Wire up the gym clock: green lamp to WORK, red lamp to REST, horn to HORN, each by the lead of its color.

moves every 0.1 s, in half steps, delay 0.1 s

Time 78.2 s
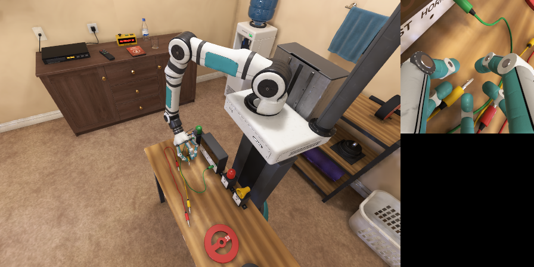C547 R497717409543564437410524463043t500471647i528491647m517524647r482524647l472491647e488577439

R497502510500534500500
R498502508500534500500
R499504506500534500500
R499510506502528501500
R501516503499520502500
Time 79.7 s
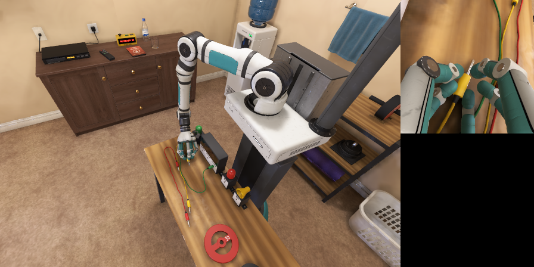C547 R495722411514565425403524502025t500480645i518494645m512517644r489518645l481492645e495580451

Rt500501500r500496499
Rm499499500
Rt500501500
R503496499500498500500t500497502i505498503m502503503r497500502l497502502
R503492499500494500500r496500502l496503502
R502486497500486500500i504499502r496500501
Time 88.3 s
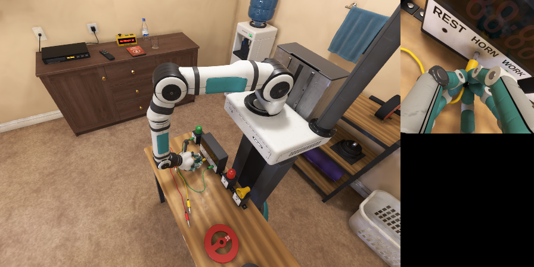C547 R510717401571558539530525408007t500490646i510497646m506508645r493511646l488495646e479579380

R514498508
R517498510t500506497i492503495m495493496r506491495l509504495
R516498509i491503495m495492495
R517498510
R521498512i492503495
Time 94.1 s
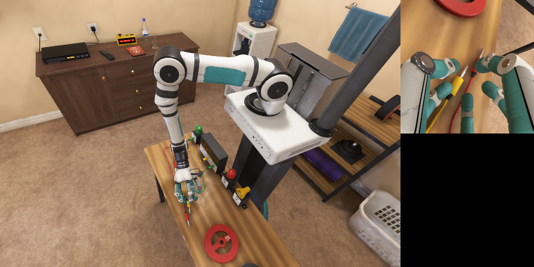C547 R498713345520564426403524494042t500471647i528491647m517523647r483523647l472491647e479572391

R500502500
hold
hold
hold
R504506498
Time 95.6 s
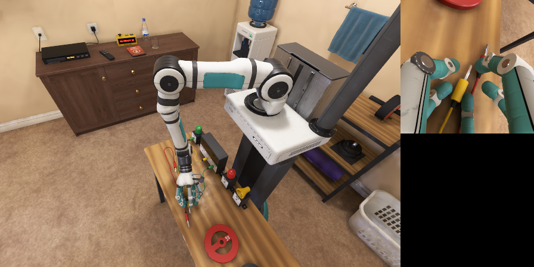C547 R499720344515564425403524501042t500471647i528491647m517523647r483524647l472491647e478578390

R510500503
R508498502
R505494503r499499500
R502490505
R499490506
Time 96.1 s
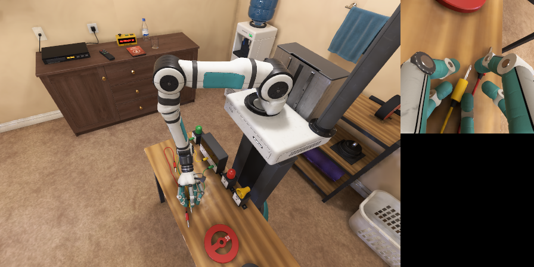C547 R501719344515564425403524501042t500471647i528491647m517523647r483523647l472491647e478578390

R500492504
Rr501500500
hold
hold
R496508500
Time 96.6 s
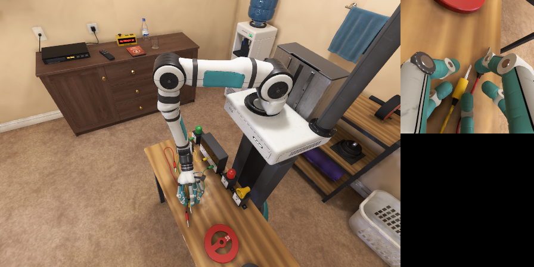C547 R500718345515564425403524501042t500471647i528491647m517523647r483523647l472491647e478577391

R489516499500498500500
R493516501
R497510501t500502500i498501500m499498500r501499500l502500500
R500508500t500505500i495502500m497496500r502497501l505502500
Rt500505500i495502500m497496500
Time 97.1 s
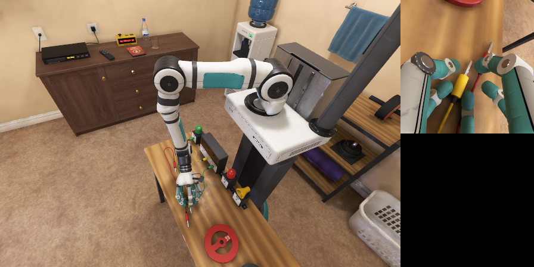C547 R499721345516565425403524500037t500472647i527491647m517522647r486520646l474490646e478579391

R503506499t500505500i495502500m497496500r500498501l504503500
Rt500502499i496501498m498497498r500498499l502502499
Rt500505498i493502497m495494497r502495498l505503498
R504504498i493502497r501495498l505503498
Ri495501498
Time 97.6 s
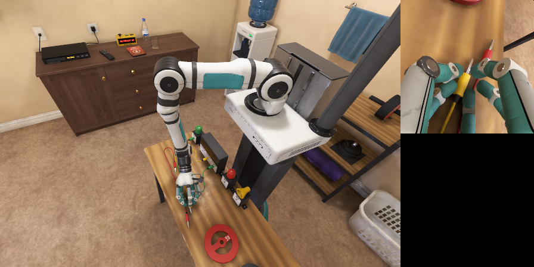C547 R498722345516565426403524500023t500479645i519494645m511516645r491516645l480492645e478580391

hold
Rt500498502i505498503m503504503r494502503l497502502
Rr493502503
Rt500498501i504499502m503503502r492502503l497503502
Rr492502502l497503501
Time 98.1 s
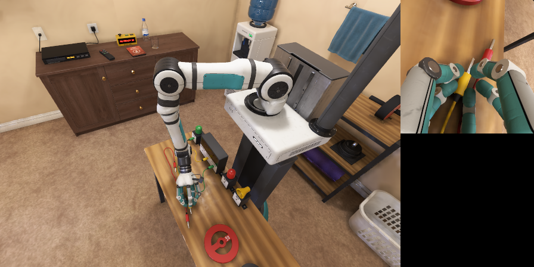C547 R499722344516565425403524500024t500479647i520493646m512517647r491516646l481492647e478580391

R503500502500498500500r492502502
R504498500500494500500r491502502l497504500
R504494500498490499500r491502502
R507486499498484499500r491501502
R512480500500478500500r492500502l500502499
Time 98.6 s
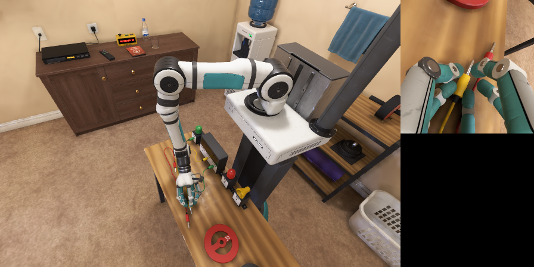C547 R499721344520564426403524495028t500479646i520493646m513517647r487519647l477494648e478579390

R515476497500470500500l502502499
R521474496500464500500r499497500
R522476494500462500500r501497499l503502499
R524478495500462500500r503496498l503501499
R526482494500464500500r504495498
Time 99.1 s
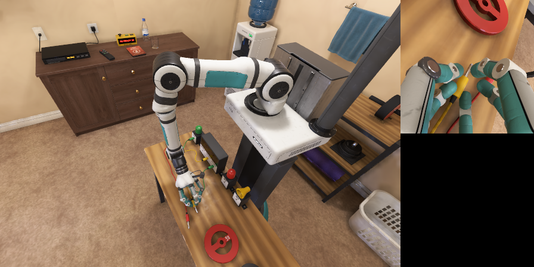C547 R505715343541565436409524466031t500479646i520493646m513517647r482521649l478494647e479573385

R531484494498464499500r504495497
R532486493498462499500r504495497l502502499
R532488493500462500500
R533490491500462500500r502496498
R534492492500464500500r502496499
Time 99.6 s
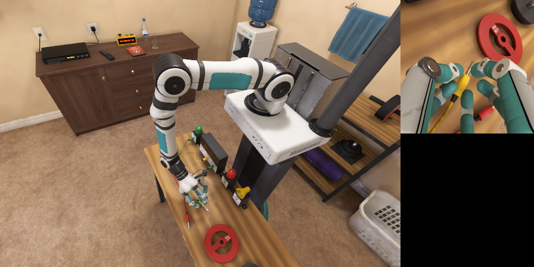C547 R513711342561565454427524436028t500479646i520493646m513517647r487518647l479493647e482570374

R536494493500464500500l502503499
R535496495500462500500r501496499
R535498495500462500500
R536500493500464500500l502503499
R538500494500464500500
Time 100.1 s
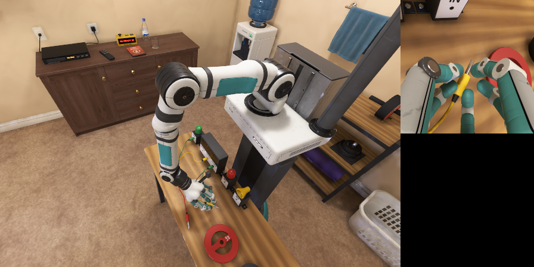C547 R523711340573565478453524415027t500479646i520493646m513517647r488517647l479493647e487569361

R537500496500462500500
R534502496500462500500
R534504496500464500500r500496499
R536506497500464500500
R535506499500462500500r499497499
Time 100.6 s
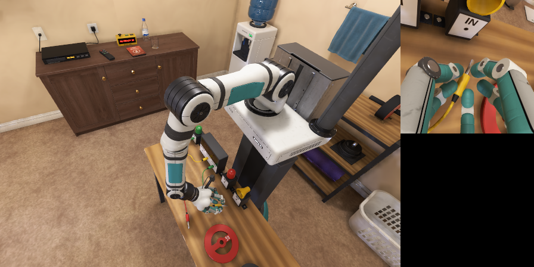C547 R533712340576565505486524404027t500479646i520493646m513517647r488517647l479493647e495570346

R532506500500462500500
R531506502500464500500
R528506504500468500500
R522506506500472500500l502504498
R516506504500480500500
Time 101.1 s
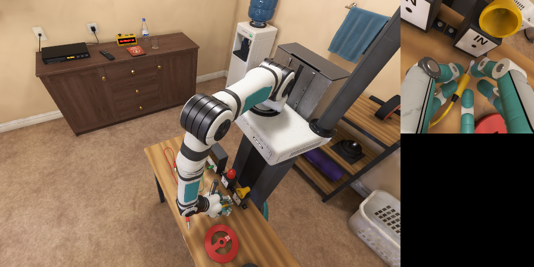C547 R541714340570565529518524405027t500479646i520493646m513517647r488518647l480493647e506572334

R511504504498486499500r499496498
R505500503
hold
Rr499496499l501504499
Rl501504500
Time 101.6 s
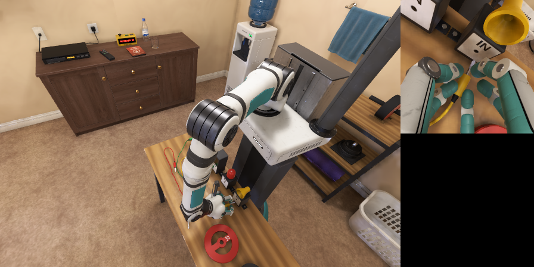C547 R542715341568564535526523406027t500479646i520493646m513517647r487518646l480493646e509573330

hold
R504496505500496500500
R508494507500492500500
R510494506500492500500
R509496505500492500500
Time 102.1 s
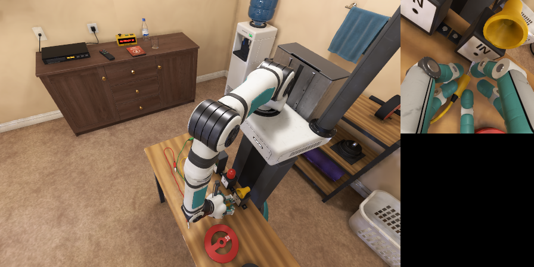C547 R543714341567564538530524407027t500479646i520493646m513517647r487518646l479493647e510573329

R508496507501492498500r500495499
R508494507501492498500
R508496507l502504498
R509498508
R509498508
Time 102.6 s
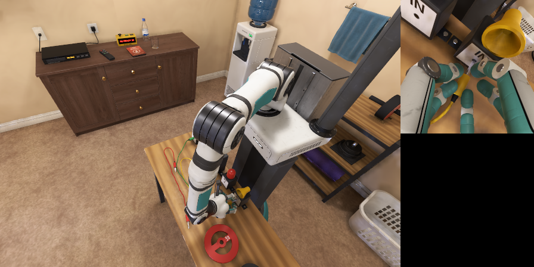C547 R545713343565564542535524409027t500479646i520493646m513517647r487518647l480493647e513572328

R510498506
R510498506l501504499
R508498507
R506498506r500495498
R506496506t500498501i502499501m501502500r499497499l499503499
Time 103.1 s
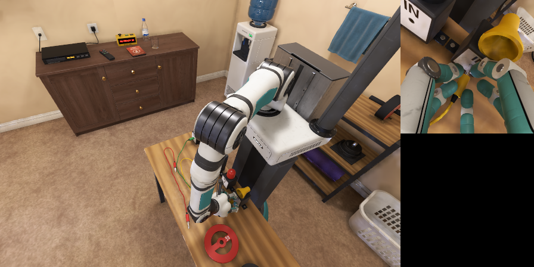C547 R547713344565564542535524409027t500479646i520493646m513517647r487517647l479493647e514572327

R506496506t500498501i502499501
R506496506t500498500i502499500r499498499
R506496506t500497500i503499500m502503500r498500499l498502499
R506496506t500499500i501500500m500501500r499499499l500502499
R504498505501500498500t500496500i504499500m502503500r497503499l497500499
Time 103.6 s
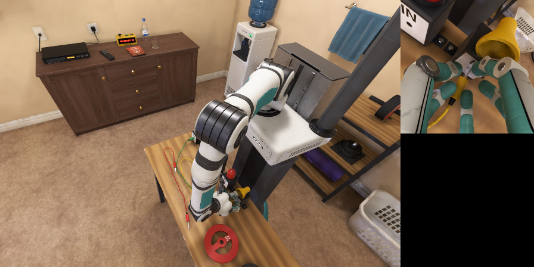C547 R549712345565564542535524409032t500476647i523492647m515520647r486518646l476494646e514571327

R503498502502500497500t500499500i502500500m501501500r498502499l498500500
R500498500505500491500t500496500i505499500m503504500r496505500l495499500
R497498501506500490500t500495500i505498500m503504500r497506501l493498501
R499498502504500493500l493497501
Ri502499500r500503501l497498501
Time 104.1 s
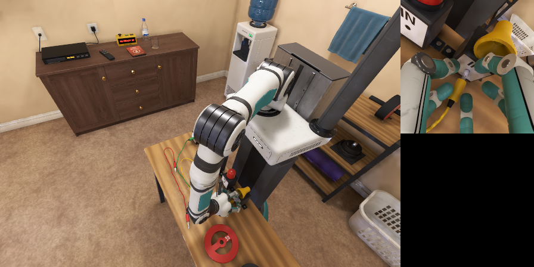C547 R549712345568558544536525410043t500470647i528491647m517524647r482523646l471492646e513574327

Rl500499501
Rl502499500
R497500501
R487506495500504500500
R476512489500508500500t500503500i498501500m499498500r501498500l502501500
R471514486500510500500t500506500i494502500m496495500r503495500l505502500
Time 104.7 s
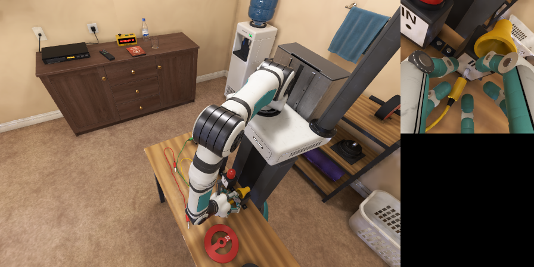C547 R548713344569557544536525410046t500469647i529490647m518525647r482525647l470490647e512575328

R473512487500510500500t500509500i491503500m495493500r505493500l508503500
R485508494t500511500i489503500m493491500r506491500l510503500
R497502501t500511500i489504500m493491500r507490500l511504500
R502500504t500506500i494502500r507491500l511504500
Rt500506499i494502499m496495499r504495499l506502499
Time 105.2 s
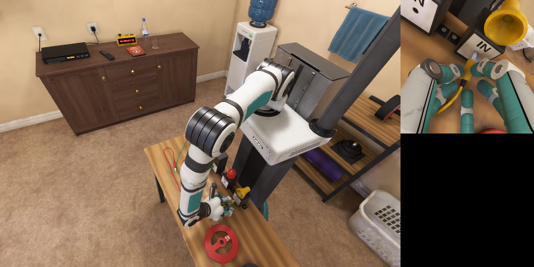C547 R542716341572557539530525408023t500482647i518494647m511516647r488516647l480494647e509579330

R501500503t500502499i497501499m499498499l502500499
Rt500507496i490503494m494492494r505491494l509503494
R503500502t500512493i482506489m490485489r510484489l518506489
R503500502t500517490i477508484m486480484r514479483l524509483
R504500505t500516490i478507484m487481484r514479482l524510483
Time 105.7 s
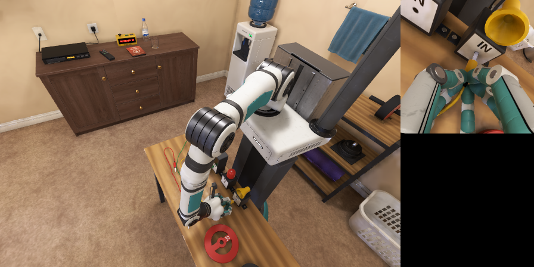C547 R543716341572557539530525408006t500489644i510497644m506508644r494510645l488494645e509579330

R506502506t500516489i476508481m486481482r515478480l525510480
R508504507m486481483l525510481
R509506508t500514491i477507483m487482484r514479482l523510482
R511502509t500513492i478507484m488483485l523510483
R515500511i479507485r513480483
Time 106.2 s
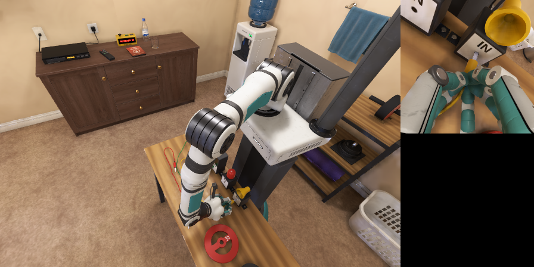C547 R543717341572557539530525408003t500492643i509497644m505507643r494510645l489495645e509580330

R514498508t500512492i479506485m488483486l522509484
R513498510i480506486m489484487r512481485l521509485
R518498513t500511492m489485487l520508485
R523500516t500510493i481506487m490485488r512482486l520508486
R527498518i482505488
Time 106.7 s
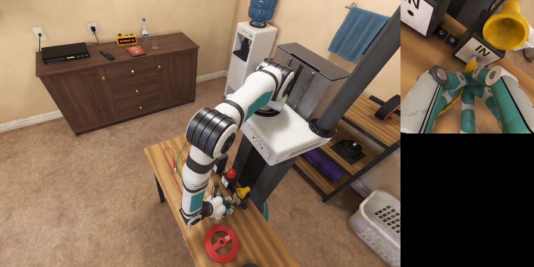C547 R545716342572558539530525408003t500492643i509498644m505508643r494510645l489495645e510579329

R532500521i481505487r512482485
R536500522t500511493i480506486m489484487r513481484l521509485
R541498525t500512493i480506485m489483486r514480483l522509484
R543498529t500512492i479506484m489482485r515479482l523509482
R547500531l524510482
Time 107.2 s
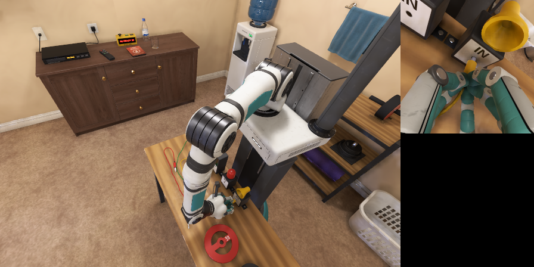C547 R546716342571559538530525408003t500493643i508499644m503508643r493510646l488494645e510577329

Rl523511483
hold
hold
R518498513
R509498505
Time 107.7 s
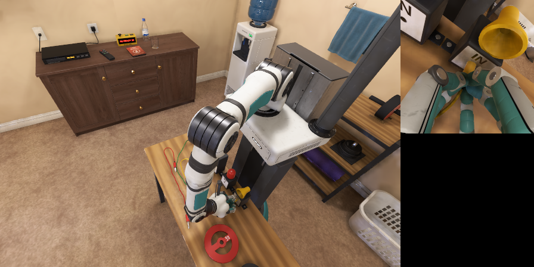C547 R548716344571559539530525408003t500493643i508499643m502507642r492510646l488493645e511577328

R503498502
R497498501i480505485m491483487l523511483
R498498499t500505496i488503491m496490492r510487488l514508489
R498498499t500490501i505497499m506505500r499501497l497502497
Rt500480504i517493503m513515504r491512501l485498502
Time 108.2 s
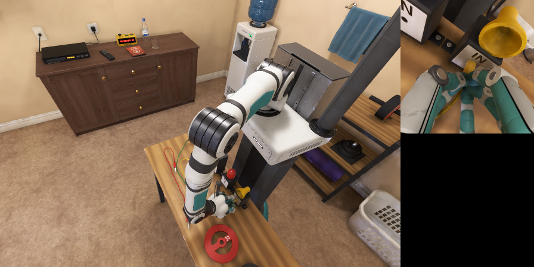C547 R548716343572557539530525408003t500492643i509498644m503507643r493510645l489493645e511578329

R497496498t500481504i518494503m513516505r490514502l483498502
R495494497l484498503
R494492499r496505501l493499501
R492488498m502502500l499500500
R492484498
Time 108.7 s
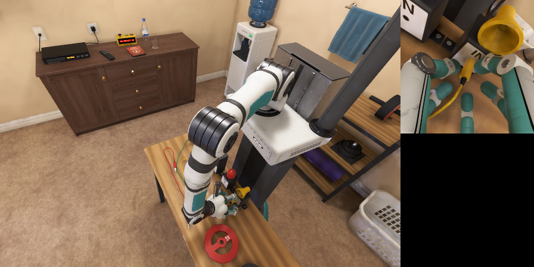C547 R546715342572557539530525408041t500472647i527491646m516523647r483524647l471491647e510578329

R490484501500506500500
R489486507500514500500
R483486513499522502500
R476482518499528502500
R468480528499532502500
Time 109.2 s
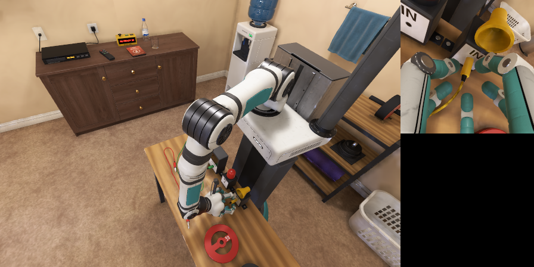C547 R543711343575558532521525406042t500471647i528491646m517523646r483523647l472491647e506574333

R462482534499536502500
R458484538499536502500
R453486542499536502500
R451490546501536503500
R451492550502538501500
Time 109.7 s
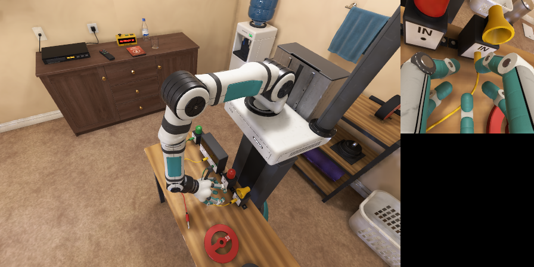C547 R532707351580559505488525404042t500471647i528491646m517523646r483523647l472491647e491568353

R448492551502538501500
R447494553499536502500
R446496554499536502500
R445498556501536503500
R445500556501536503500
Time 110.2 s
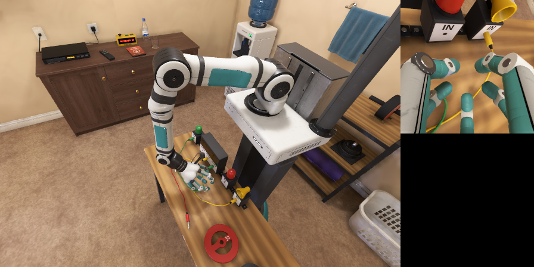C547 R517705364577560477455524414042t500471647i528491646m517523646r483523647l472491647e481566381

R443502555502536501500
R446504554502536501500
R446506554502538501500
R447506553501538503500
R448508551501536503500
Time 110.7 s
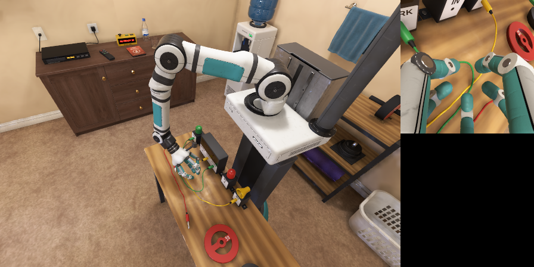C547 R501706378563561452428525436042t500471647i528491646m517523646r483523647l472491647e479568406

R451508550502536501500
R452510548502538501500
R456512544502538501500
R460512542503536502500
R462512538503536502500
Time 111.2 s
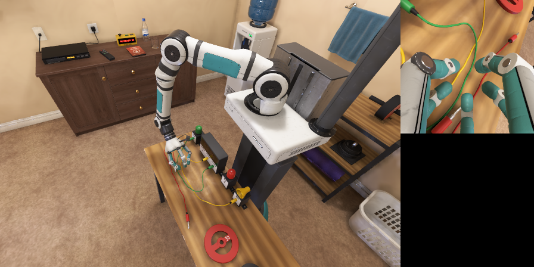C547 R487709391542562434410525465042t500471647i528491646m517523646r483523647l472491647e483571425

R468514532502538501500
R474514526502534501500
R479512520502528501500
R489510512501522503500
R496506507501516503500
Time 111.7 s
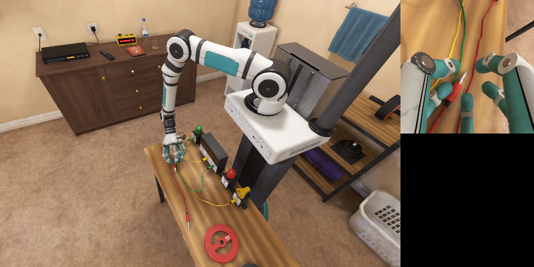C547 R477713399519564426403525496042t500471647i528491646m517523646r483523647l472491647e487574436

hold
hold
R501498498500500500500
hold
R501500498
R503508495
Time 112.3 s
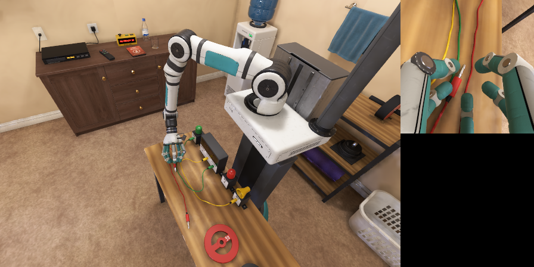C547 R476714400513564425403524503042t500471647i528491646m517523646r483523647l472491647e487574437

R503516490
R502518492
R502518497
R503514499
R500508500
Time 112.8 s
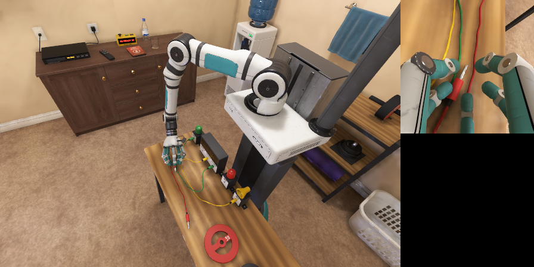C547 R476719398514564425403524503042t500471647i528491646m517523646r483523647l472491647e487578437

R494504499
R487500495
R478498494
R471498495
R469498494
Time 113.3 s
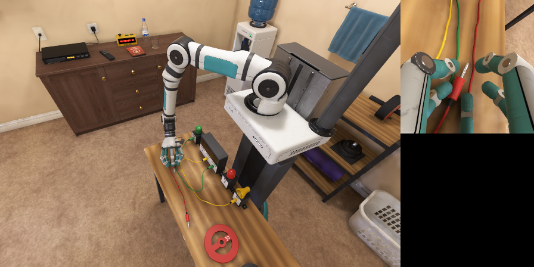C547 R473720398513564425403524503042t500471647i528491646m517523646r483523647l472491647e486580435

R471498495
R478498494l501500500
R486498497
R503498499
R519498504
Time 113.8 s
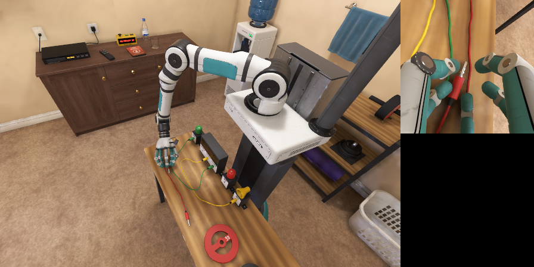C547 R466720397514564425403524503042t500471647i528491646m517523646r483523647l472490647e485582432

R531498506
R535496508
R521492507
R506488506
hold
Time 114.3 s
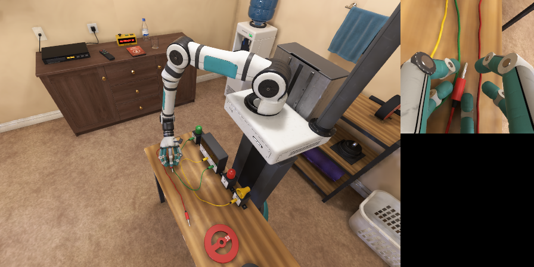C547 R472719398513564424403523503042t500471647i528491646m517523646r483523647l473491647e486580435

R502496501
hold
hold
R500498500500488500500
R497500498500476500500
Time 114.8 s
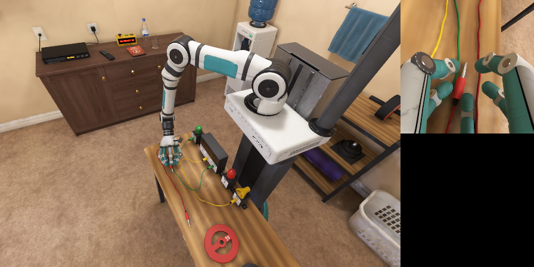C547 R472718399514564425403524502042t500471647i528491646m517523646r483523647l473491647e486579435

R495506497500476500500
R498512499500482500500
R500512500
R500510500t500502500i499500500m499499500r501499500l502501500
R503506499t500506500i496501500m497496500r503496500l504502500
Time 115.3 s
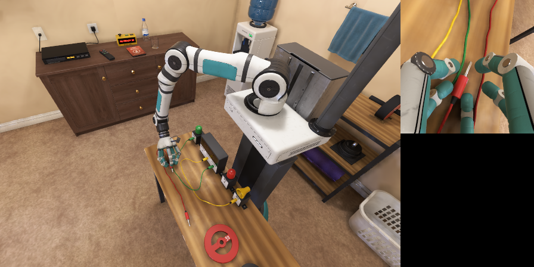C547 R471721399526564428404524487042t500471647i528491646m517523646r483523647l474490646e484583432

R504506498l503503500
R502506497t500505500i496501500m497496500r502496500l503503501
Ri495501500m498497500r502497500
R502504497t500503499i496501499m498497499r501497499l501503499
Rt500505497i494502497m496495497r503494497l504504497
